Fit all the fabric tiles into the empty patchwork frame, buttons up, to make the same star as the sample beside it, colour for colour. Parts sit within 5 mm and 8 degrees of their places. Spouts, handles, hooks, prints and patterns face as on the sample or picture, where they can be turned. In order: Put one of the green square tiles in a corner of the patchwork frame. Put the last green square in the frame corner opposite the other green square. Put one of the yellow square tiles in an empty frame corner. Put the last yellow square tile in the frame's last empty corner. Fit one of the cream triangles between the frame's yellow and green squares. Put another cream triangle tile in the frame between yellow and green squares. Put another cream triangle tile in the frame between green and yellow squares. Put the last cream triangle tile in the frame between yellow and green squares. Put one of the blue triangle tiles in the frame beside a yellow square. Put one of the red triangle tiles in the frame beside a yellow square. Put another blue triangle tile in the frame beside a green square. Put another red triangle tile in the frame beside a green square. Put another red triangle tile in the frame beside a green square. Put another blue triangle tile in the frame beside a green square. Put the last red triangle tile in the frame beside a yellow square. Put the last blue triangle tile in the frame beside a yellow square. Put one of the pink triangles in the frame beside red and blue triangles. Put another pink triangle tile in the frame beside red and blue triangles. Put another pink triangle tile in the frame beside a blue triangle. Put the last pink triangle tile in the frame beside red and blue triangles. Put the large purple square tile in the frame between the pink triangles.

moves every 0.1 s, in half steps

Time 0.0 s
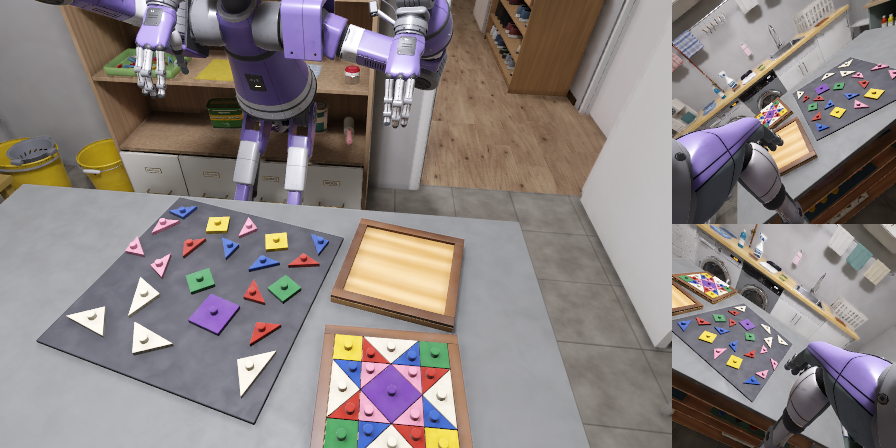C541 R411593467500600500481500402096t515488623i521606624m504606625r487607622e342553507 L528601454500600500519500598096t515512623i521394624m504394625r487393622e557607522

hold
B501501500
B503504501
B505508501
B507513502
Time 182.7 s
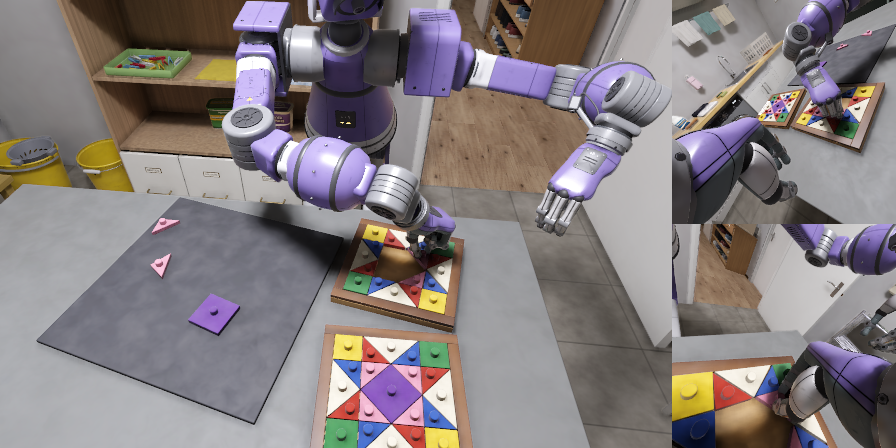C541 R542649397501600501588499547002t515535624i516559626m506544567r490542560e460600421 L594621391500600500573500568025t515473624i521433625m504433625r488433622e628598472

hold
Rt501503499i500496499
R500502500t500501500i500499500
Rt500499500i500501500
R498502499t500499500i500501500
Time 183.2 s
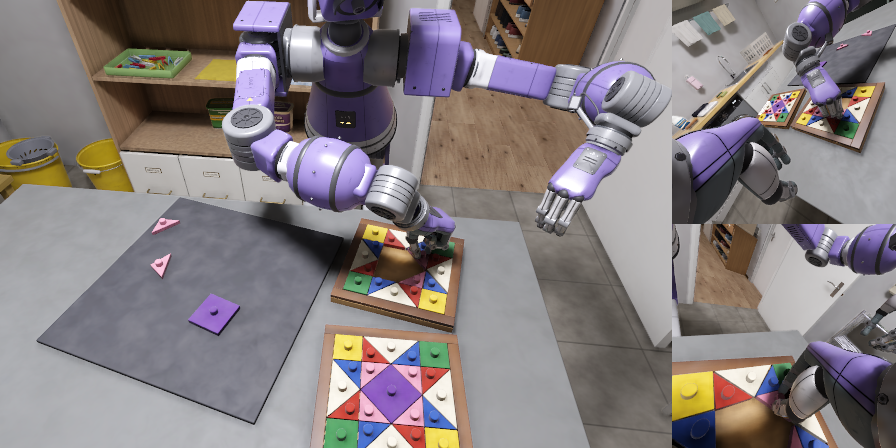C541 R542649397501600501588499547003t516534625i516560626m506544567r490542560e460600421 L594621391500600500573500568025t515473624i521433625m504433625r488433622e628598472

Rt500498500i500502500
Rt500497500i500503500
Rt500495500i500506500m500500501r500500501
Rt500495500i499506500m500500502r500499503
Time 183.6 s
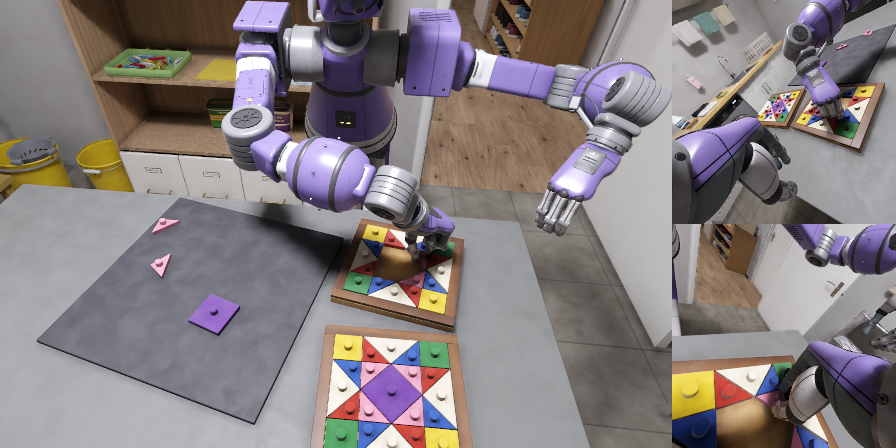C541 R542649397501600501588499547008t515530625i516563626m506544568r490542560e460600421 L594621391500600500573500568025t515473624i521433625m504433625r488433622e628598472

R500498500r500499504
R500486500500502500500i499503500m500500502r500499504
R496472501500504500500m500500502e488478497
R479470503500510500500i500500499m500500502r500500502
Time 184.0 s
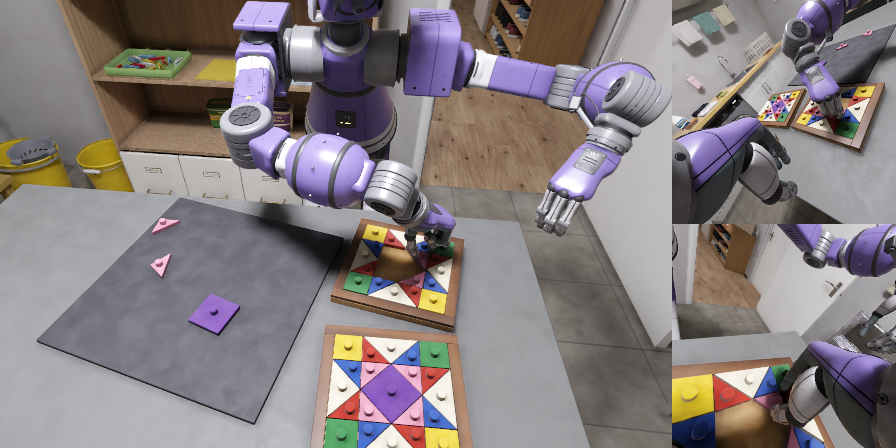C541 R542646397501600500589499546014t515527625i515567626m506544570r490540565e459598420 L594621391500600500573500568025t515473624i521433625m504433625r488433622e628598472

R459476508500518500500m500500502r500500501
R435486512500524500500m500500502
R417496517502526501500m500500502
R402500519502528501500e384490525
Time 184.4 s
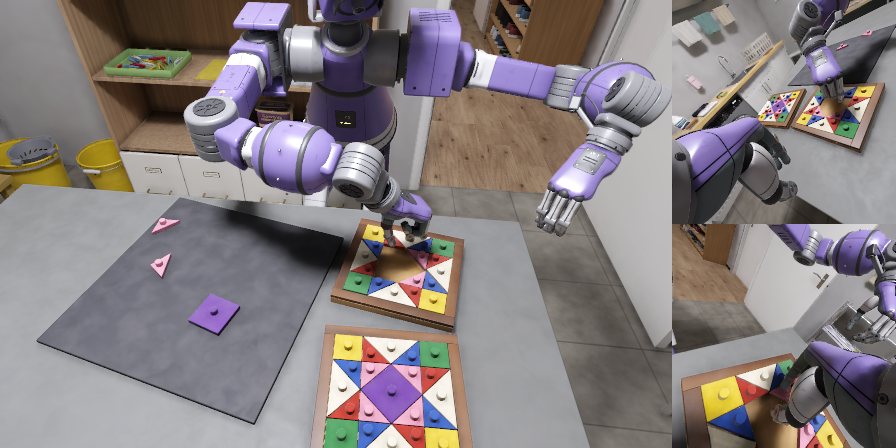C541 R529642399501600500595499530014t515527625i515567625m507544573r490540566e441596421 L594621391500600500573500568025t515473624i521433625m504433625r488433622e628598472

R393500519500528500500m500500502e381486536
R393498519500526500500e389488545
R393502521502526501500e392490554
R392502523502528501500
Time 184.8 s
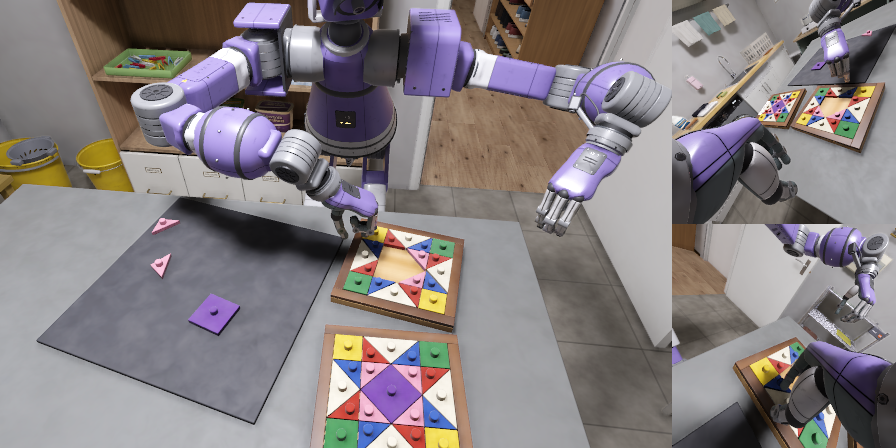C541 R505643403501600500600499510014t515527625i515567625m507544574r490540566e415593431 L594622391500600500573500568025t515473624i521433625m504433625r488433622e628599472

R393498521502526501500
R391500521502526501500
R391502521499528502500e422492585
R395500520499528502500e428492591
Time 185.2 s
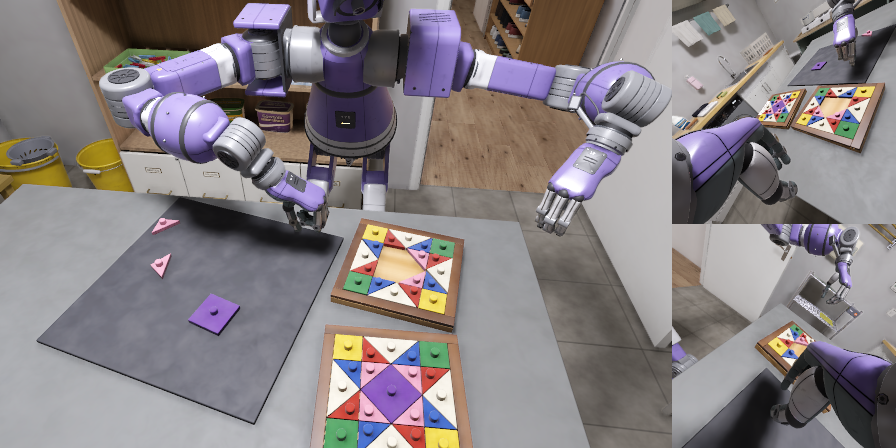C541 R482643408501600500599499489014t515527625i515567625m507544574r490540566e395592448 L594621391500600500573500568025t515473624i521433625m504433625r488433622e628598472

R393498519502528501500e435494596
R391500521502526501500e445496599
R391500521501526502500e455494598
R391502521501528502500e463496600
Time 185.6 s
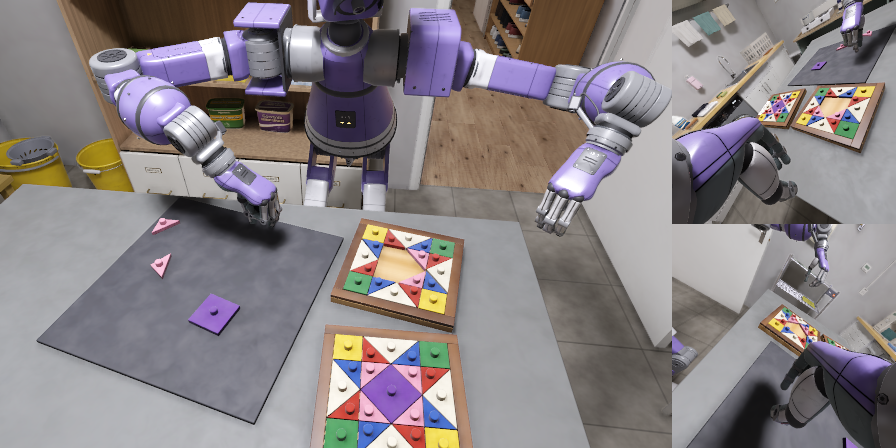C541 R458642412501600500595499468014t515527625i515567625m507544574r490540566e383591470 L594621391500600500573500568025t515473624i521433625m504433625r488433622e628598472

R395500520500526500500e471496600
R393500519500526500500
R391500521502528501500
R393500521501528502500
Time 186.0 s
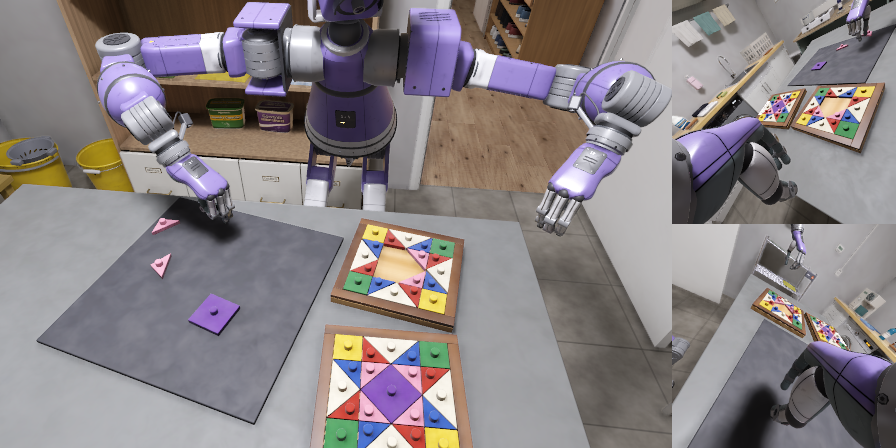C541 R437642416501600500587499452014t515527625i515567625m507544574r490540566e378590491 L594621391500600500573500568025t515473624i521433625m504433625r488433622e628598472

R393500519499528502500
R400502519500526500500
R410504517502526501500
R430510512501524502500
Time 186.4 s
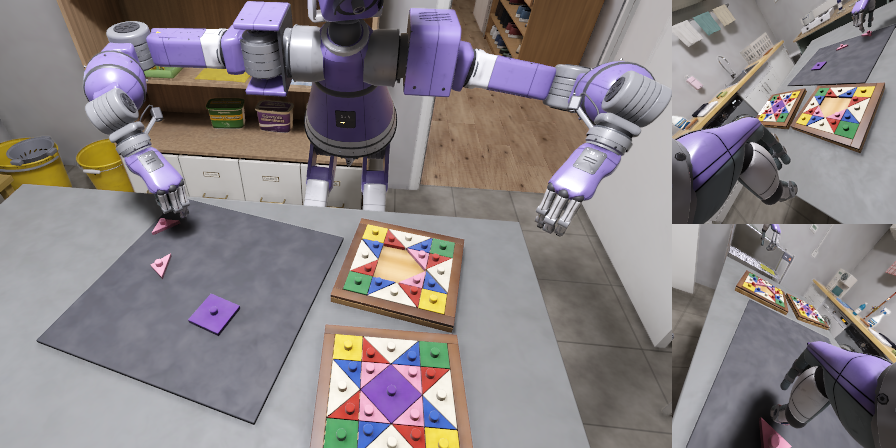C541 R412643420501600500574499433014t515527625i515567625m507544574r490540566e378589506 L594621391500600500573500568025t515473624i521433625m504433625r488433622e628598472

R445518510499522502500
R467520506500516500500
R482516504500510500500
hold
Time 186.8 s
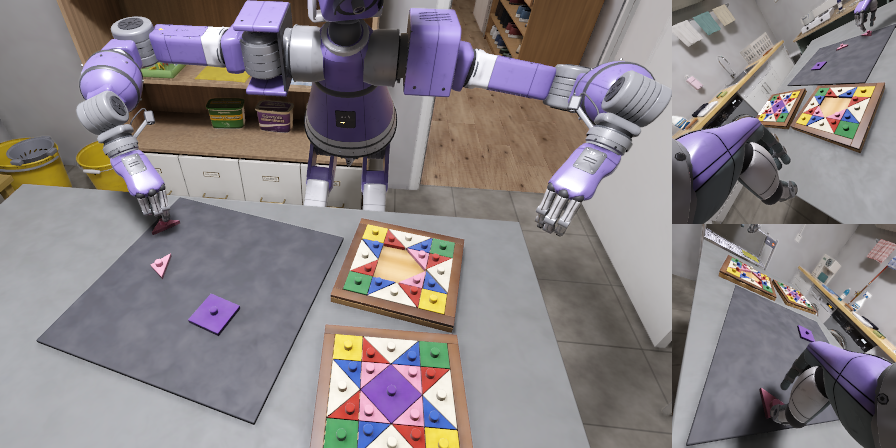C541 R404646422500600500565499424014t515527625i515567625m507544574r490540566e379588511 L594621391500600500573500568025t515473624i521433625m504433625r488433622e628598472

hold
hold
R500512500t500506500i500497501
R500522500
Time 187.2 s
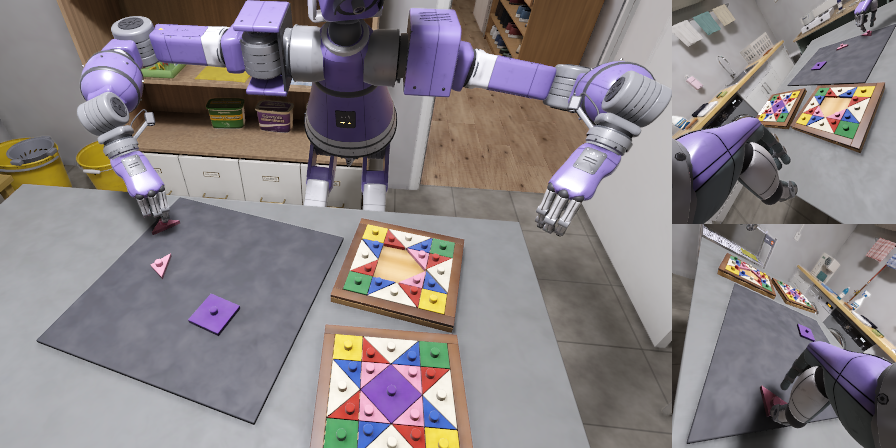C541 R404648422500600500565500424013t515528625i515567625m507544574r490540566e379588511 L594621391500600500573500568025t515473624i521433625m504433625r488433622e628598472

R500520500t500506500i500496500
R500512500t500505500i501493500
R500506500t500505500
Rt499505500i500494500
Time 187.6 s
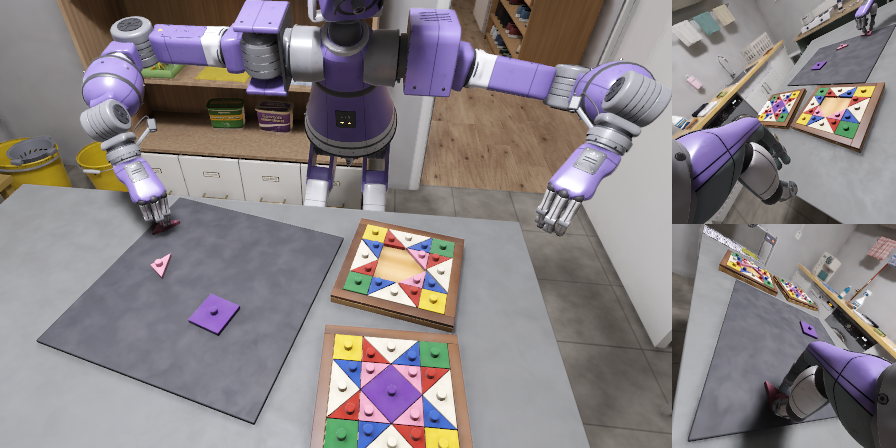C541 R404651422500600500565500424003t515535625i516561626m507544575r490540566e378588510 L594621391500600500573500568025t515473624i521433625m504433625r488433622e628598472

Rt500502499i500497499
Rt500505498i500494498m500500498r500500499
Ri501494498m500500497r500500497
Rt501506498i501493498
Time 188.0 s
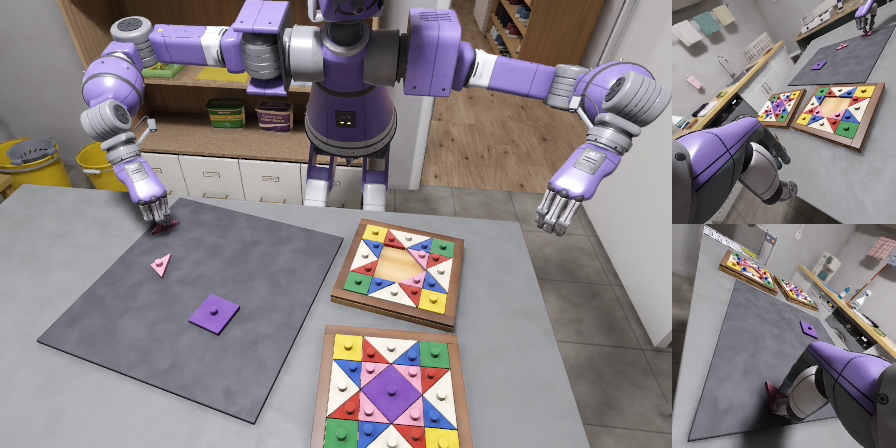C541 R404651422500600500565500424002t515535625i516560626m507544574r490540565e378588510 L594621391500600500573500568025t515473624i521433625m504433625r488433622e628598472

Rm500500497r500500497
R500498500
R501484498t500506499m500500497r500501498
R505468497500502500500e499504504
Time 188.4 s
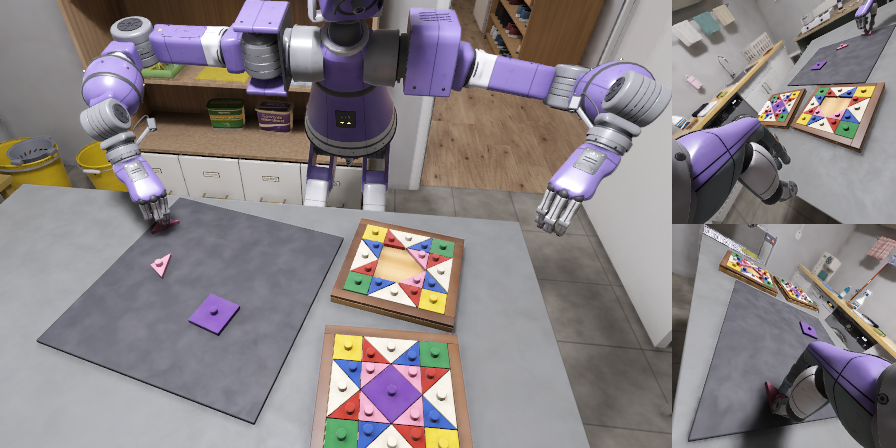C541 R404649422500600500565500424002t515535624i516559626m507544570r490541562e378588510 L594621391500600500573500568025t515473624i521433625m504433625r488433622e628598472

R522460496e498504501
R539462494500502500500e500502494
R561476489500504500500
R580492486500504500500
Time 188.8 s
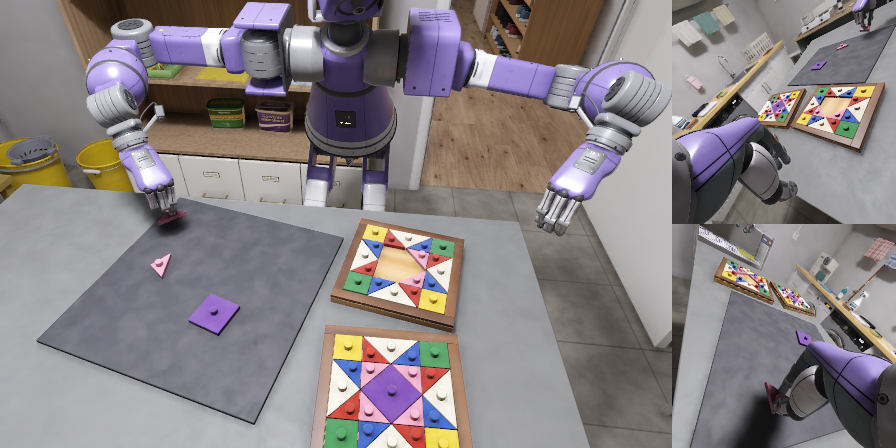C541 R412642420500600500563500422002t515535625i516559626m507544569r490541561e378589509 L594621391500600500573500568025t515473624i521433625m504433625r488433622e628598472

R591498483500504500500
R602500482500504500500
R607500481500504500500
R605500480501506498500
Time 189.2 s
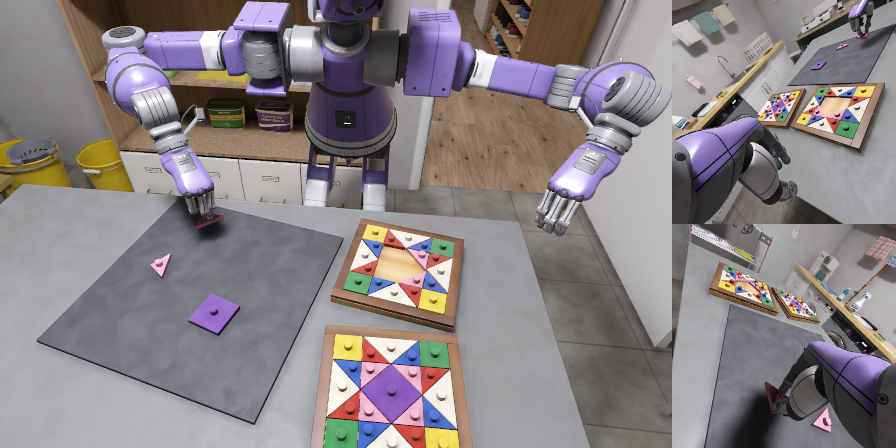C541 R434642417499600500561501421002t515535625i516559626m507544569r490541561e377590497 L594621391500600500573500568025t515473624i521433625m504433625r488433622e628598472

R605500480e508502407
R605500480500504500500e514504400
R604498482498506499500e523506397
R608502483
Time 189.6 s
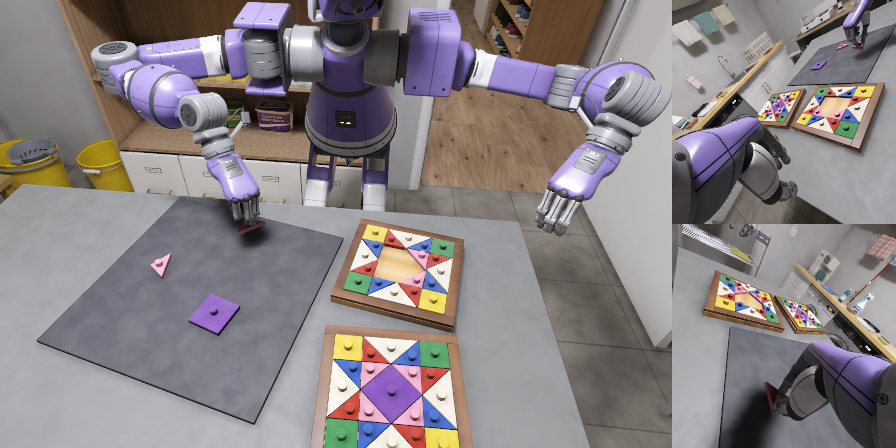C541 R457642413499600500558500418002t515535625i516559626m507544569r490541561e381591475 L594621391500600500573500568025t515473624i521433625m504433625r488433622e628598472

R605500480501504498500
R605500480501506498500
R607500481500506500500
R604500482500504500500e581504397
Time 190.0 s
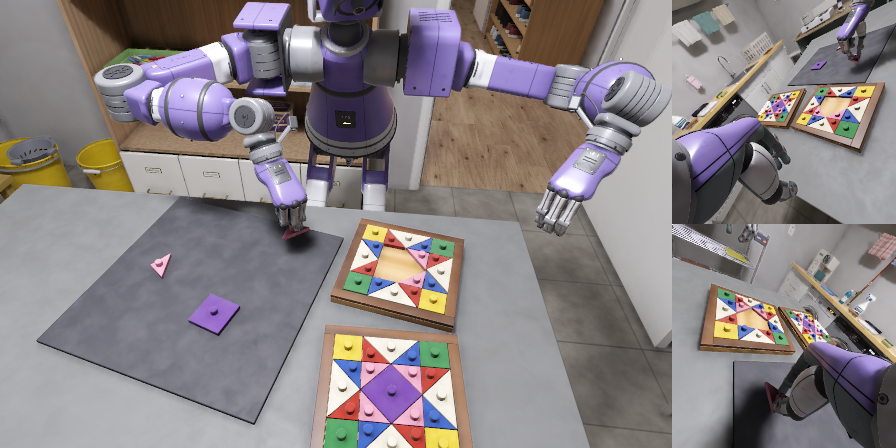C541 R477642409500600500555500417002t515535625i516559626m507544569r490541561e394594450 L594621391500600500573500568025t515473624i521433625m504433625r488433622e628598472

R604500482498504499500e584500409
R605500480498504499500e595502416
R607500481500504500500e599504425
R604498482500504500500e602504436
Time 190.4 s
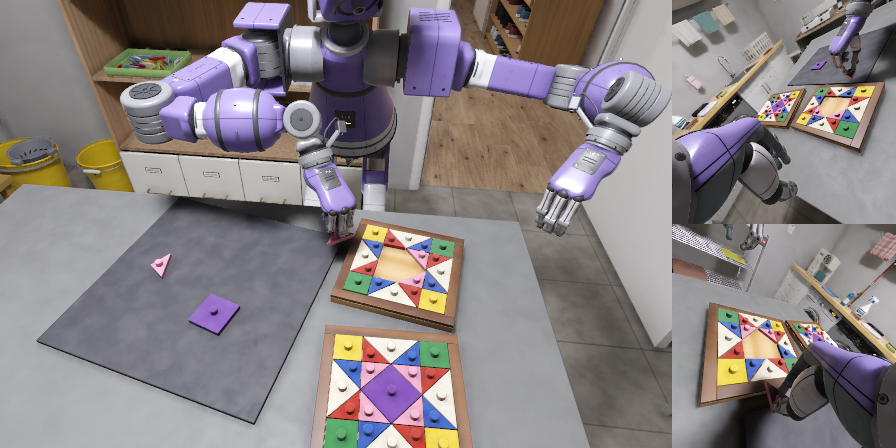C541 R500642405500600500552500415002t515535625i516559626m507544569r490541561e415594432 L594621391500600500573500568025t515473624i521433625m504433625r488433622e628598472

R595498484498504499500e596502451
R587500484499504498500
R567504489501504498500
R552508493500504500500
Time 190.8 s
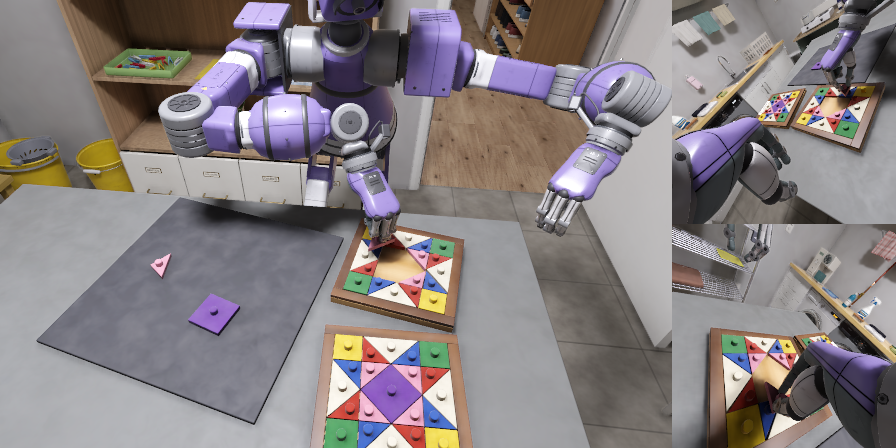C541 R522642402500600501549501413002t515535625i516559626m507544569r490541561e434595423 L594621391500600500573500568025t515473624i521433625m504433625r488433622e628598472

R531512494
R516514496
R506510500
hold
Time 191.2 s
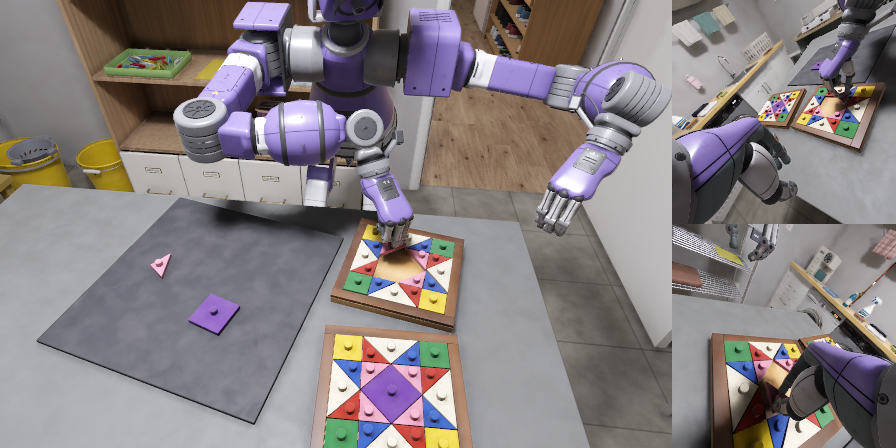C541 R527645401500600500548500412002t515535625i516559626m507544569r490541561e439597422 L594621391500600500573500568025t515473624i521433625m504433625r488433622e628598472

hold
hold
R500506500
R500512500502500501500
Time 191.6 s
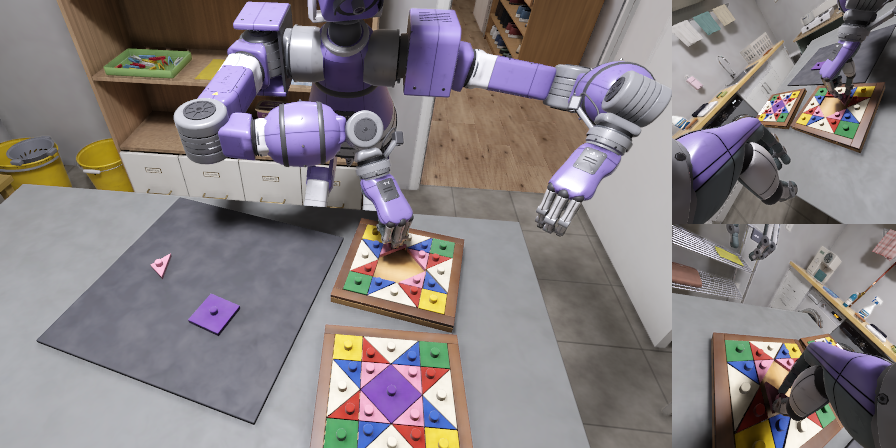C541 R527646401500600500548500412002t515535625i516559626m507544569r490541561e439597422 L594621391500600500573500568025t515473624i521433625m504433625r488433622e628598472

R500514500
R499514502502498501500
R499512504
R497508505
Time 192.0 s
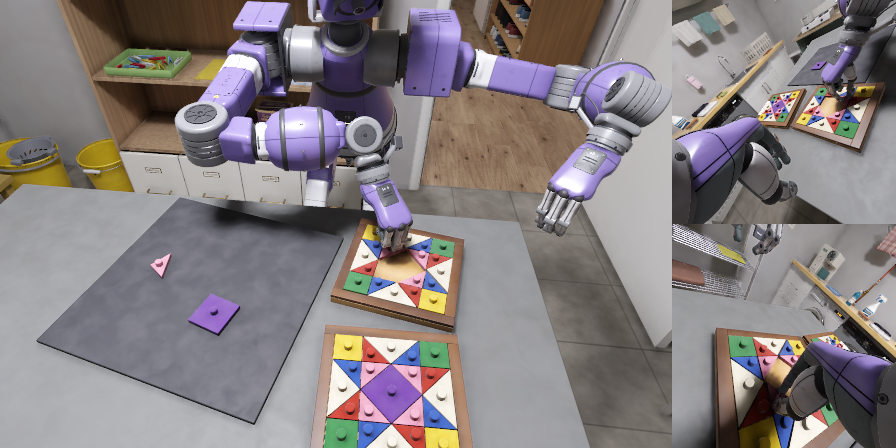C541 R527648402499600501549502413002t515535625i516559626m507544569r490541561e438599422 L594621391500600500573500568025t515473624i521433625m504433625r488433622e628598472

hold
hold
hold
R500500500500502500500t500503499i500497499
R500502500t501500500i500499500
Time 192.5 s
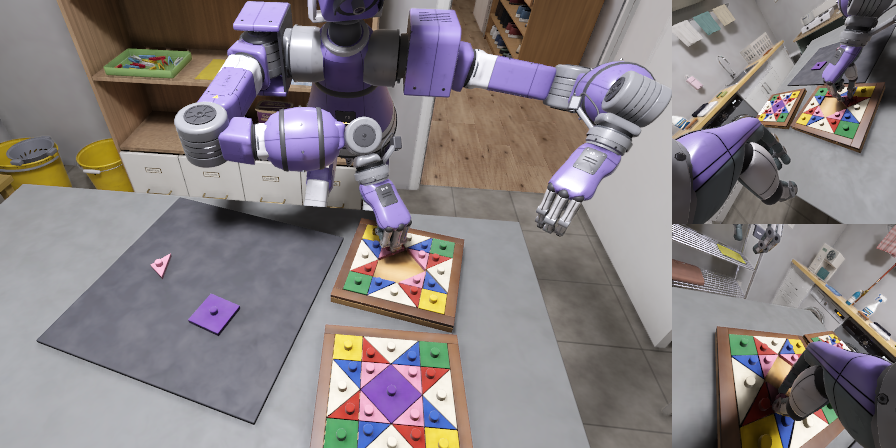C541 R526649402499600501548502413002t515535625i516559626m507544569r490541561e438599422 L594621391500600500573500568025t515473624i521433625m504433625r488433622e628598472

Rt500499500i500501500
Rt500498500i500502500
Rt500498500i500503500
Rt500497500i500503500
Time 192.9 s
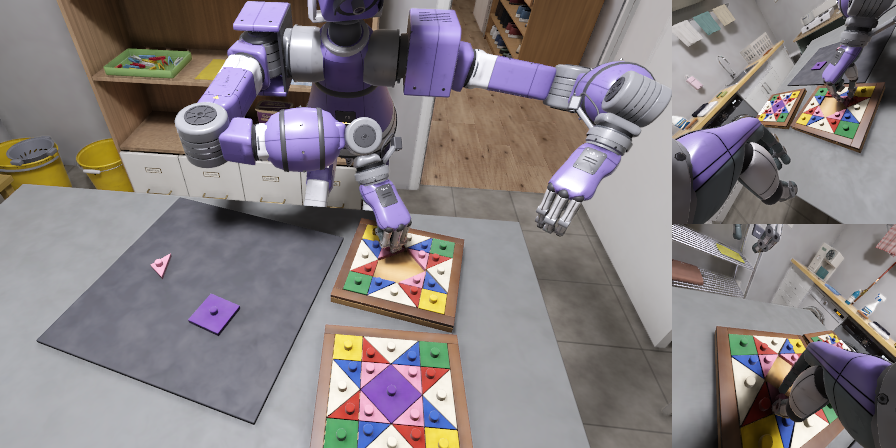C541 R526649402499600501548502412005t515533625i516561626m507544569r490541561e438600422 L594621391500600500573500568025t515473624i521433625m504433625r488433622e628598472

Rt500493500i499507500m500500502r500499502
R500498500i499505500r500499503
R498486499t500496499r500499504e496486499
R494472500m500500502e496478499
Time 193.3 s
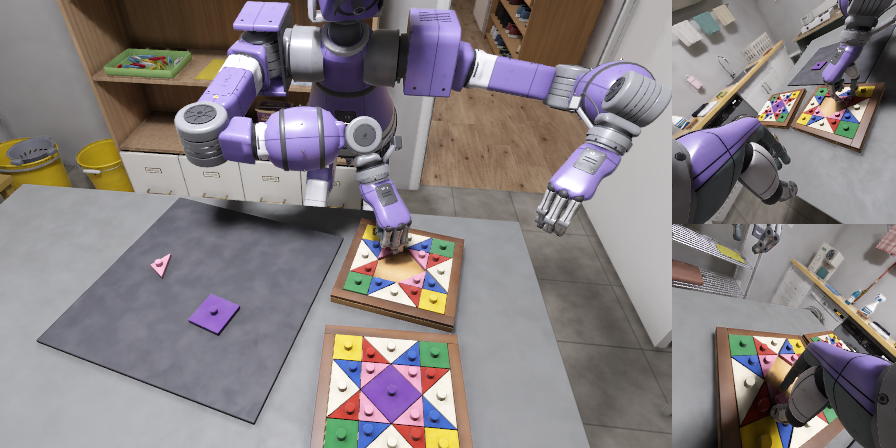C541 R526648402499600502548502412014t515527625i515567626m507544571r490540564e438598422 L594621391500600500573500568025t515473624i521433625m504433625r488433622e628598472

R480470499500504500500r500500502e479480503
R459474497500508500500m499500502e467482508
R436486493500510500500m499500502r500500501
R417496492500512500500
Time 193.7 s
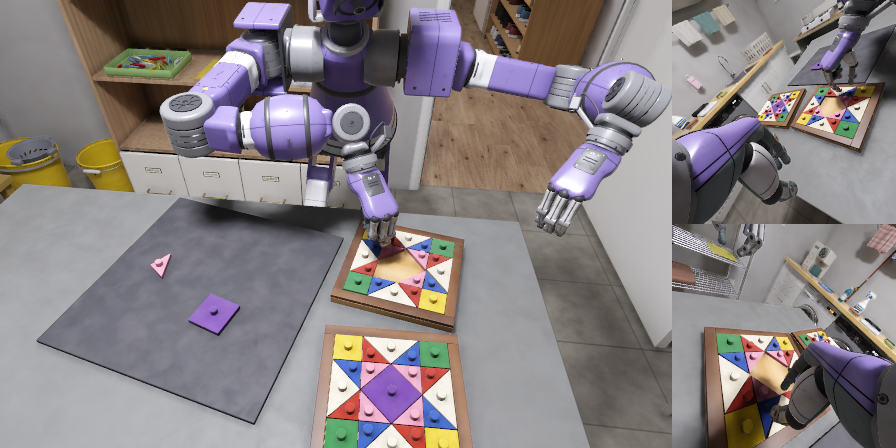C541 R518642401500600501544501410014t515527624i515567626m506544573r490540566e430595424 L594621391500600500573500568025t515473624i521433625m504433625r488433622e628598472

R405500493500512500500
R397500491500510500500m500500501e411496547
R391500490500510500500e408492556
R389500491500512500500e415494562
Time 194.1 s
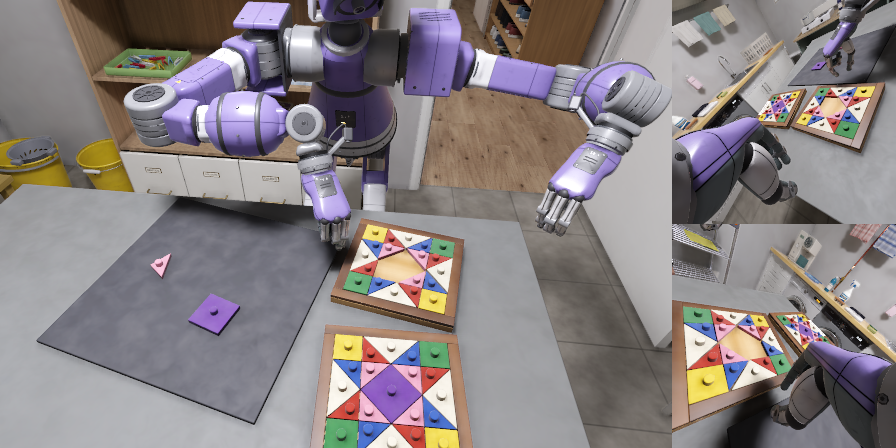C541 R499642399500600501537501407014t515527624i515567626m506544574r490540566e411595434 L594621390500600500573500568025t515473624i521433625m504433625r488433622e628598472

R392502492500512500500e422496566
R395500491499512502500e428496570
R393500490499512502500e435496574
R393500490500510500500e443490576
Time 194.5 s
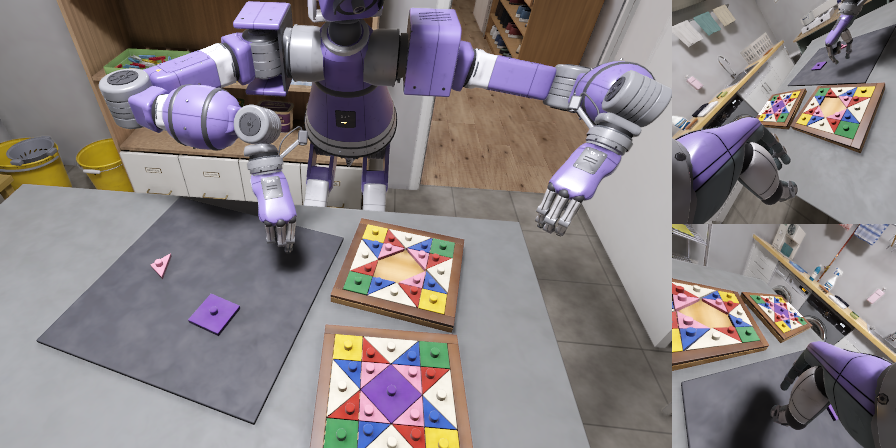C541 R474642397500600500529500404014t515527624i515567626m506544574r490540566e394594450 L594621391500600500573500568025t515473624i521433625m504433625r488433622e628598472

R393500490500510500500
R393500490500512500500
R395500491500512500500
R392500492500512500500
